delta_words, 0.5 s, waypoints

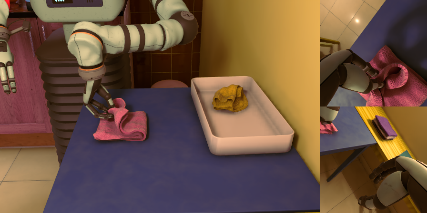R -387 350 769, 0 100 -1, 36 -1 -93, 38, tips 12 14 105, 18 65 105, 3 65 105. L -132 424 752, 65 76 -2, 76 -65 -2, 0, tips 13 -33 105, 19 -43 106, 2 -40 103. Base. Camera 1271, 0 48 88, 100 1 0

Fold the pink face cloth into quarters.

R right 1 close 1t500500500i500500501m500500500 L left 9 down 15 away 1 tipaway 0t505460474i495530481m503507495 B500500500
